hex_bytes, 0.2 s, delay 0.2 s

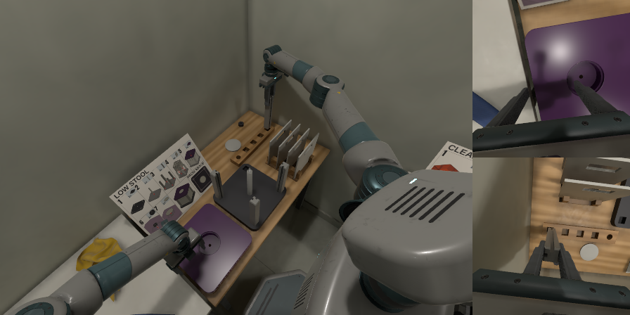R 138 780 988, 0 100 0, -67 0 -75, 30. L -221 923 232, 0 100 0, 64 0 77, 109. Base. Camera 1018, -4 79 62, 100 5 0

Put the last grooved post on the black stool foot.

9179F97F57FB7F2ACFD8B800800800800800800260800800800
